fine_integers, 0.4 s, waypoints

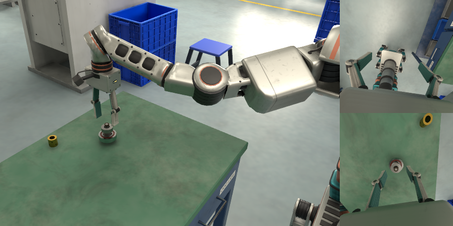R 399 -858 101, 0 0 -100, 0 -100 0, 66. L 419 -15 303, 0 0 -100, 0 -100 0, 144. Camera 1029 -204 718, -70 -45 -56, -56 83 5
39855,-85813,10105,-31413,12,3,6558,41863,-1485,30263,31400,33,-11,14400

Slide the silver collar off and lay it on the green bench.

40008,-85759,6645,-31417,4,0,6562,41870,-1495,30255,31400,32,-13,14400
